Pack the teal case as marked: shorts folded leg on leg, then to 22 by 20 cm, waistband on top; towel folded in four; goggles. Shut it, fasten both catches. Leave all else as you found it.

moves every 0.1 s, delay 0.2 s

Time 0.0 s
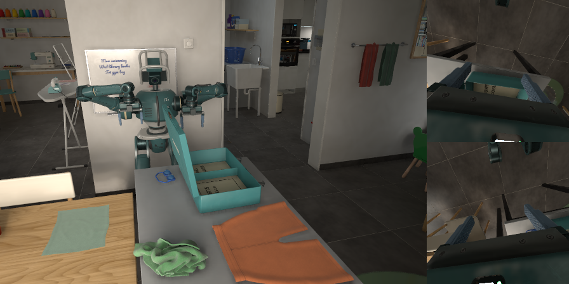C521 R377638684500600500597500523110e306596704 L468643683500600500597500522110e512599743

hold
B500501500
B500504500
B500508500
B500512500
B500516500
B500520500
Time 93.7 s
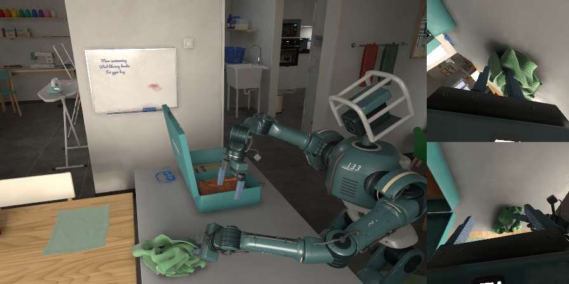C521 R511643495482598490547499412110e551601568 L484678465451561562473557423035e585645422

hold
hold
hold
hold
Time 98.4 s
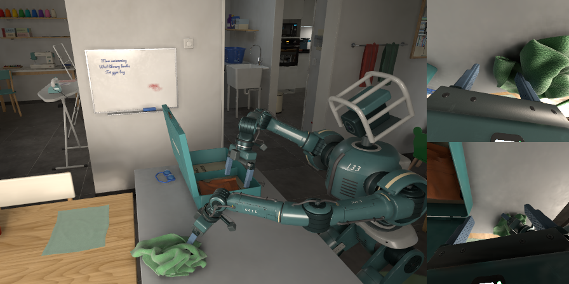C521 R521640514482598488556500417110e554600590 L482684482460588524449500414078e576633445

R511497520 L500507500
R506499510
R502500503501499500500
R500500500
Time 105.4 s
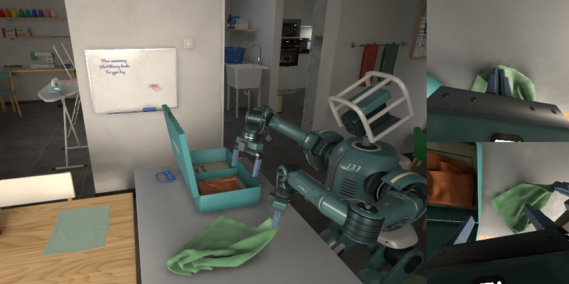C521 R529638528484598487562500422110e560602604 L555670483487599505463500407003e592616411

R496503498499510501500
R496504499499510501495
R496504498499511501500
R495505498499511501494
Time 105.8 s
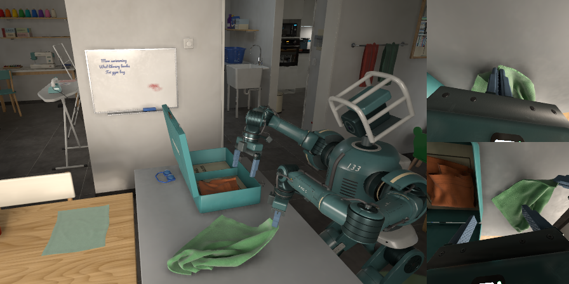C521 R528638527482598488555500416100e559602604 L555670483487599505463500407003e592616411

R494507498499512502500
R493509498499514502493
R493511498498514502500
R492512497498515502493
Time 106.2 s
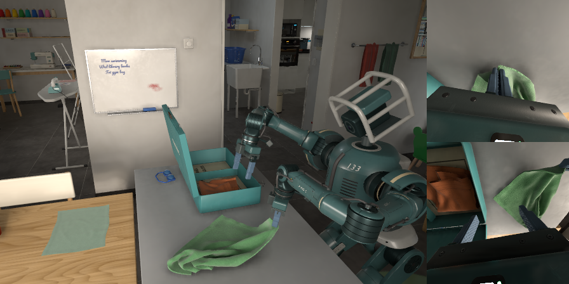C521 R525641527477597490537500407085e558602602 L555670483487599505463500407003e592616411

R492514497499516502500e498498494
R491515497499516503494
R490516497499517503500
R490518497499517503494
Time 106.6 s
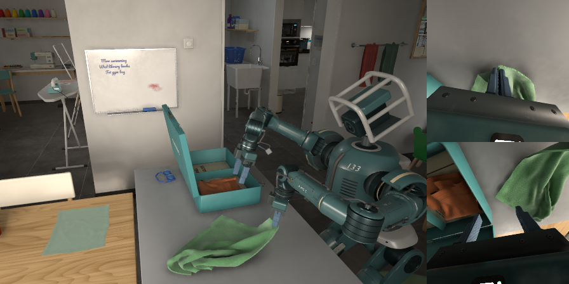C521 R522647525472596494515499401070e557602600 L555670483487599505463500407003e592616411

R490518497499517503500
R490518497499516503495
R490518497499516503500
R490519497499515503496
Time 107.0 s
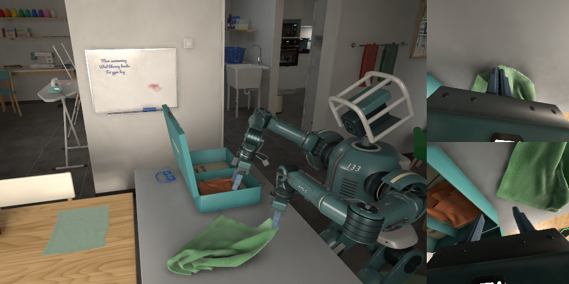C521 R518653524468595500494498400063e556603597 L555670483487599505463500407003e592616411

R490520497499514503500
R490522497500514502500
R490522497500513502500
R491521497500512503491
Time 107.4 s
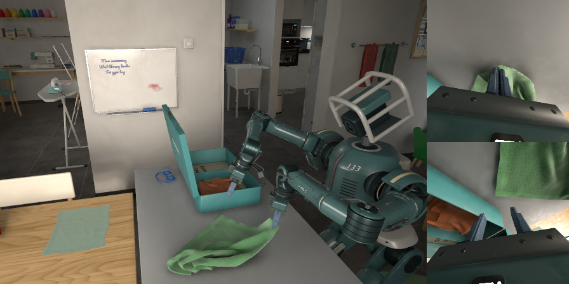C521 R514663523464593507469496405054e552606590 L555670483487599505463500407003e592616411

R491520498499510503500
R491520498499510502500
R492520498500510502500
R493518498500509502500
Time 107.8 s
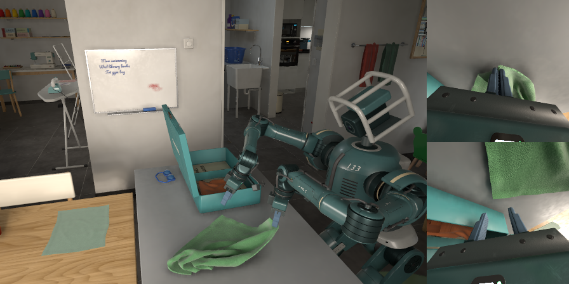C521 R510671522463592513455494411045e550609586 L555670483487599505463500407003e592616411

R496511498
hold
R500500500
hold
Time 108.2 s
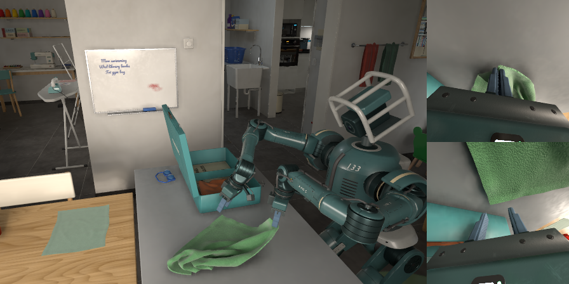C521 R507678521463591517445493417045e549613582 L555670483487599505463500407003e592616411

R500502500
R499510501
R499519501e498506497
R498524502
R498522502
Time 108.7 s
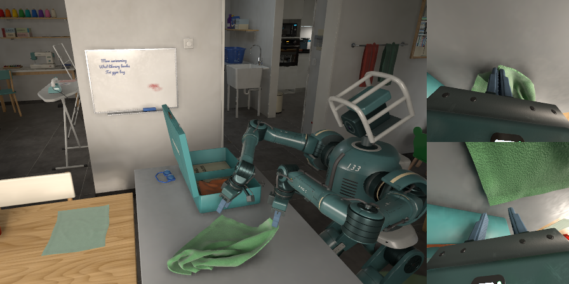C521 R507679521463591517445493417045e548613582 L555670483487599505463500407003e592616411

R499514502
hold
hold
hold
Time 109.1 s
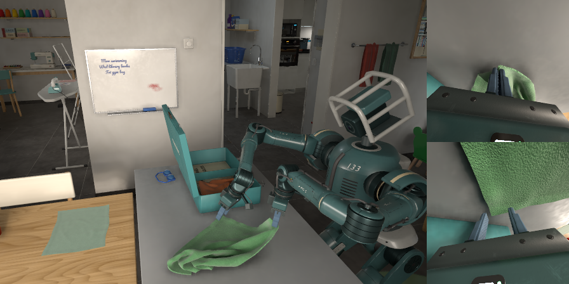C521 R507688522463591517445493417045e548617582 L555670483487599505463500407003e592616411

R500503499
R500506499
R500508500
R500507501
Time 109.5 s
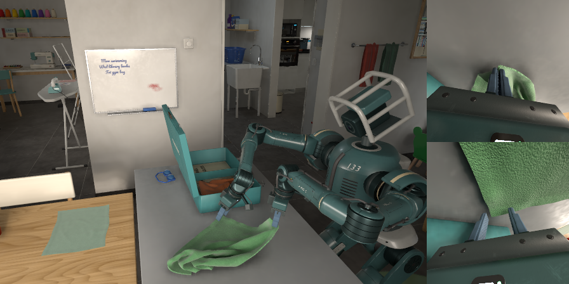C521 R507689522463591517445493417045e548617582 L555670483487599505463500407003e592616411

R500506501
hold
hold
R499506500499501501495
R498505498498501501489
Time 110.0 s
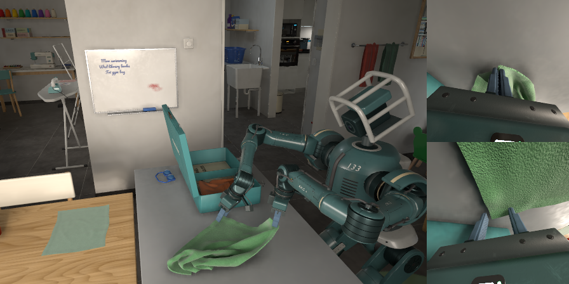C521 R507690522462591517445493417045e547618581 L555670483487599505463500407003e592616411

R498505497497500501500
R496505495496499502492
R496505495495499503500
R496505495495500503493
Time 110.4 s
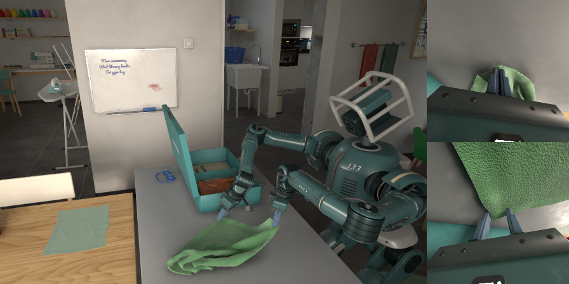C521 R507690522461591516445491417029e547618582 L555670483487599505463500407003e592616411

R495505494495500502500
R495505494496499502494
R495505494
R495504494497499502493
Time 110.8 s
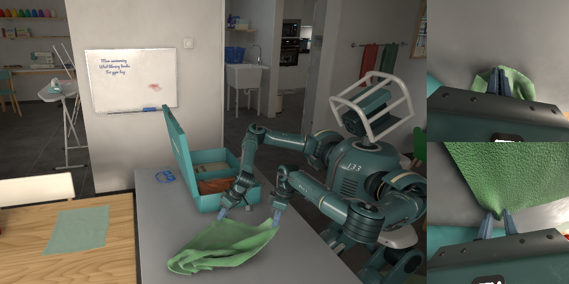C521 R506690520459591512445486418019e548618583 L555670483487599505463500407003e592616411

R495504494
R496504496498500501496
R496503496
hold
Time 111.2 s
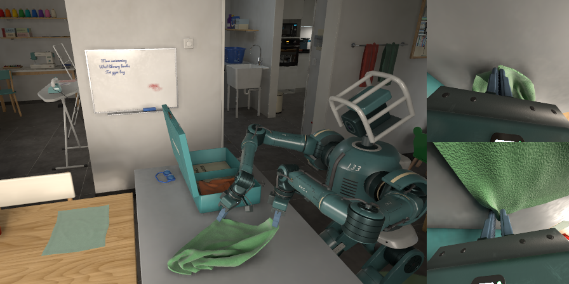C521 R505690519458590510446484418008e547618582 L555670483487599505463500407003e592616411

R498502498499500500495
R498502498
hold
hold
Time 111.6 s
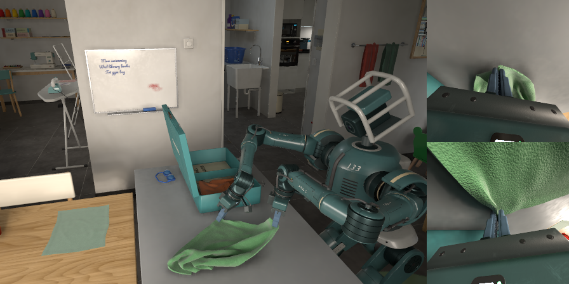C521 R504690518458590509445483418004e547619582 L555670483487599505463500407003e592616411

hold
R500502500
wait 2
R502493499501501498500 L500496496501503500500
R505484498501503497500 L500492491501507501500
R506477497500505496500 L501489487501509502500
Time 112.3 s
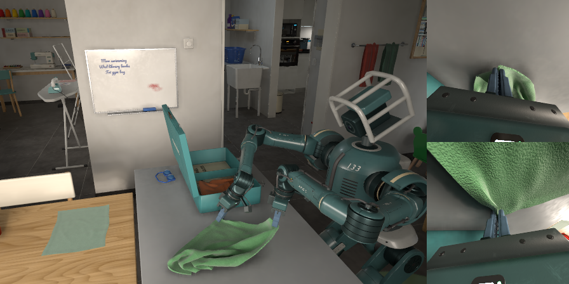C521 R504690518458590509445483418004e547619582 L555670483487599505463500407003e592616411

R507476498500506495500 L501487487501510502500
R509473498500507494500 L500485486501511501500
R512471497500508494500 L500484485501512501500
R514468497499510494500 L499481483501514502500
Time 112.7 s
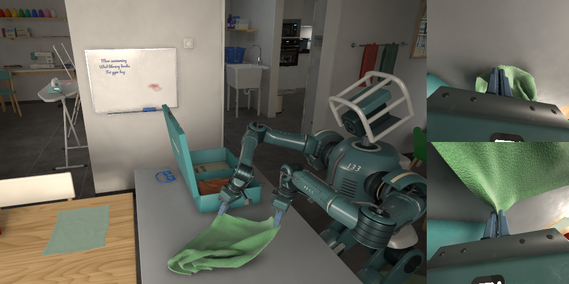C521 R506680517464593512439486422004e548615580 L555665477485599509450500413003e597615406

R518467498499511493500 L498479482501515502500
R521466499498512493500 L496476481502516502500
R522465499497514493500e506482499 L496475480502517502500e515496489
R523464499497515493500 L496474480502518502500e514494491
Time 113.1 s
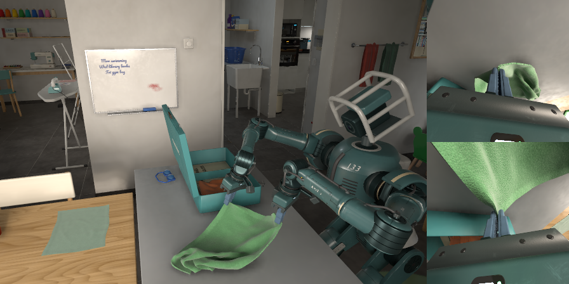C521 R513666515475596515427491432004e549609579 L555657470485598514434500425003e602615401

R523463499496514493500 L495473481502518502500
R521464499496513494500 L495473483501517501500
R519465499495513494500 L495474485501516500500
R517467499495512495500 L496475487501515500500
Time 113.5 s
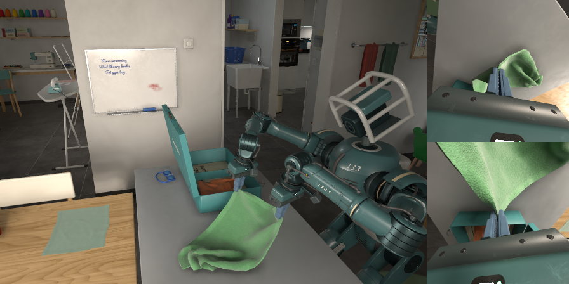C521 R523651515487598513414496448004e551602579 L553646462486597520417500444003e608613397

R515470499495511496500 L496477489501513501500
R513473499495510496500 L496479490501512501500
R512475499495510496500 L497480491501511500500
R510478499495509497500 L497482492501510500500
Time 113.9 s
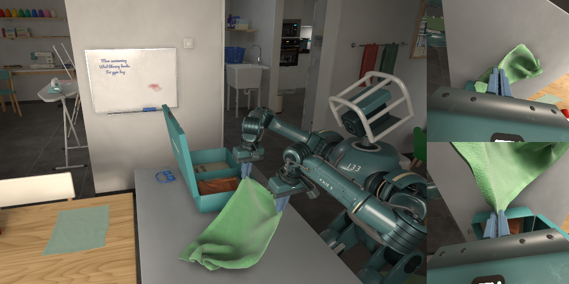C521 R530636514496600506406499465004e554596581 L551634456491596525407500464003e608611398

R509481500495507498500 L497484494501508501500
R505488500497504499500 L498491496500505501500
R502496500499502499500
hold
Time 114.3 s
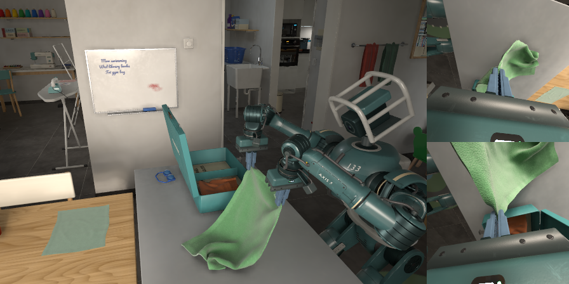C521 R534628514500600500403500474004e556594582 L549628453493596527403500474003e607609399

hold
hold
L500500500
R500499500 L500499500
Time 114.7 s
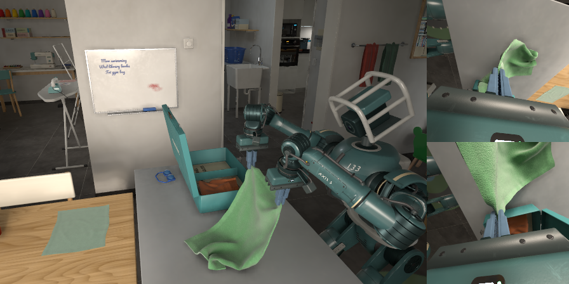C521 R534628514500600500403500475004e556594582 L549628453493596526403500475003e607609399

R500496500e501493500 L500496500e501494500
R500491500e501488500 L500491500e501489500
R500486500e501485500 L500486500e501485500
R500482500e500483500 L500482500e500482500
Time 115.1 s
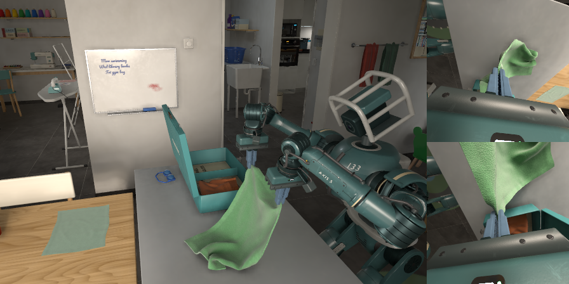C521 R534626514500600500403500475004e556591582 L549626453493596526403500475003e607607399

R500477500e500479500 L500477500e500478501
R500473500e501476499 L500473500e499476501
R500474500e501476499 L500475500e499477501
R500478500e500478500 L500478501e500478500
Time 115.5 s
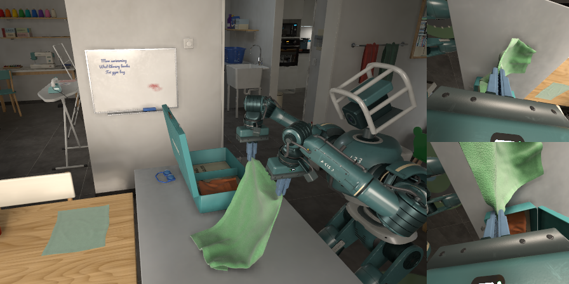C521 R534618514500600500403500475004e556585582 L549618453493596526403500475003e607600399

R500478500e500478500 L501478501e500478500
R500478500e500478500 L501478500e500478500
R501477500e500478500 L500478500e500478500
R500480500e500479500 L500480500e500479500
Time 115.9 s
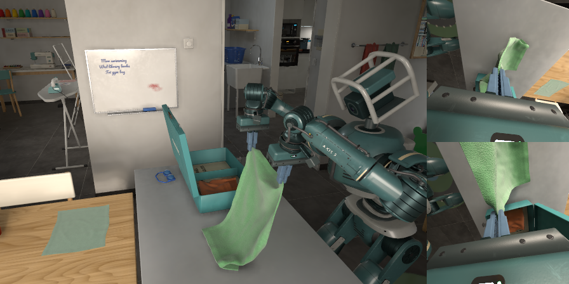C521 R534608514500600500403500475004e556575582 L549608453493596526403500475003e607591399

R500481500e500480500 L500481500e500480500
R500480500e500480500 L500479500e500480500
R500479500e500479500 L500479500e500479500
R500478500e500479500 L500478500e500479500
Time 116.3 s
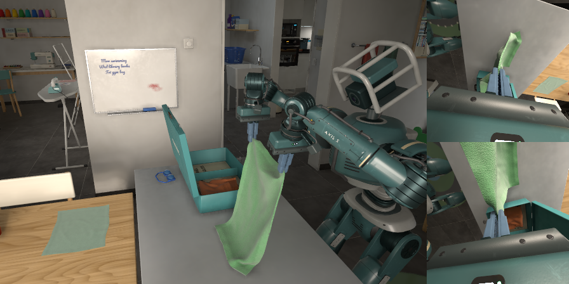C521 R534598514500600500403500475004e556564582 L549598453493596526403500475003e607580399

R500480500e500479500 L500480500e500480500
R500479500e500479500 L500480500e500480500
R500479500e500479500 L500479500e500479500
R500478500e500479500 L500479500e500479500
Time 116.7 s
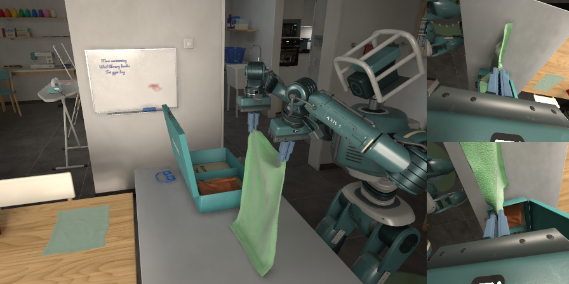C521 R534590514500600500403500475004e556557582 L549590453493596526403500475003e607573399

R500480500e500479500 L500479500e500479500
R500480500e500479500 L500479500e500479500
R500479500e500479500 L500479500e500479500
R500479500e500479500 L500479500e500479500
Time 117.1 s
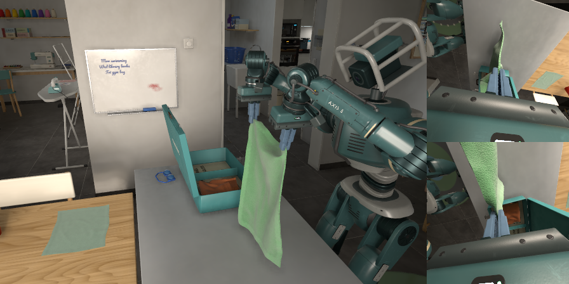C521 R534581514500600500403500475004e556548582 L549581453493596526403500475003e607564399

R500479500e500479500 L500480500e500480500
R500480500e500480500 L500481500e500480499
R500483500e499481501 L500483500e501481499
R500488500e499484502 L500487500e501484498
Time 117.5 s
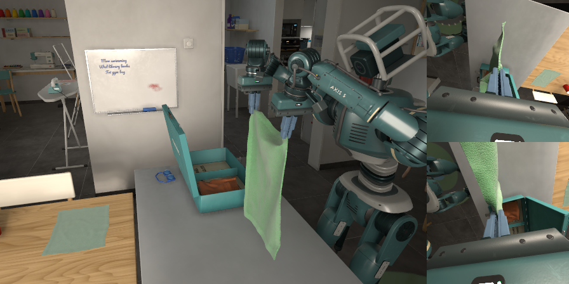C521 R534571514500600500403500475004e556537582 L549571453493596526403500475003e607553399

R500493500e499490501 L500493500e501491498
hold
hold
hold
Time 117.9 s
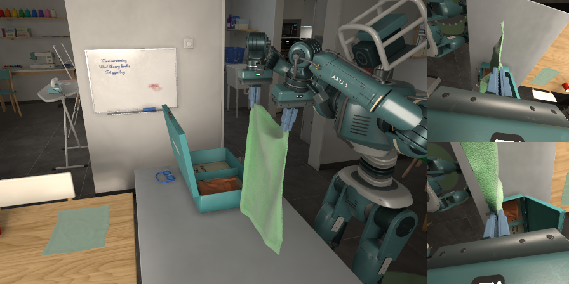C521 R534568514500600500403500475004e556533583 L549568453493596526403500475003e607549399

hold
hold
hold
hold
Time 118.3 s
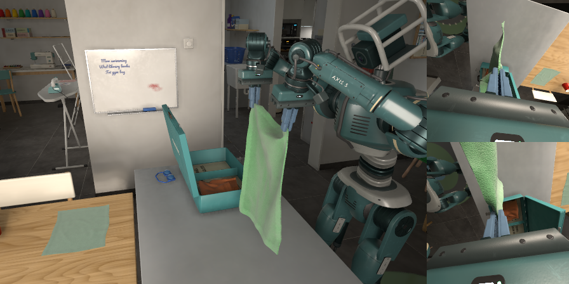C521 R534568514500600500403500475004e556533583 L549568453493596526403500475003e607549399

hold
hold
hold
hold
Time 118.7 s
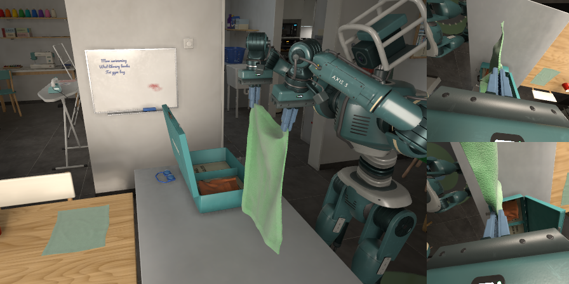C521 R534568514500600500403500475004e556533583 L549568453493596526403500475003e607549399

hold
hold
hold
hold
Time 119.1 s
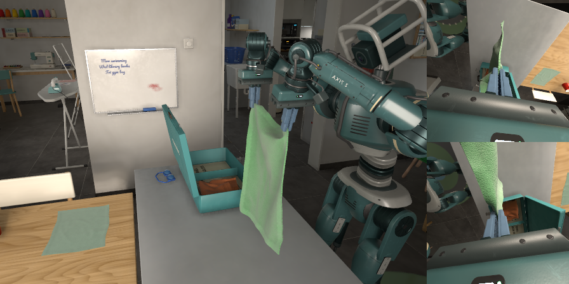C521 R534568514500600500403500475004e556533583 L549568453493596526403500475003e607549399

hold
hold
hold
hold
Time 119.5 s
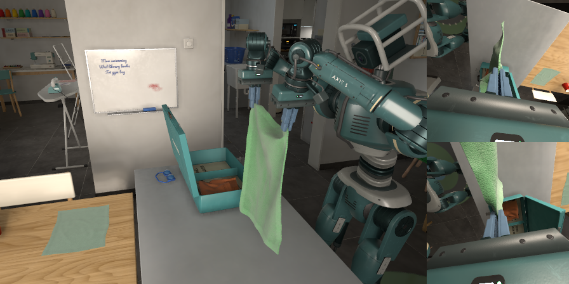C521 R534568514500600500403500475004e556533582 L549568453493596526403500475003e607549399

hold
hold
hold
hold
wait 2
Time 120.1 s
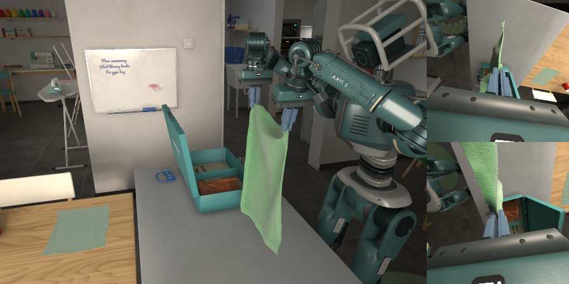C521 R534568514500600500403500475004e556533582 L549568453493596526403500475003e607549399

hold
hold
R508501502 L508500500
R515501503 L516501500500500499500
R519500504 L520501500
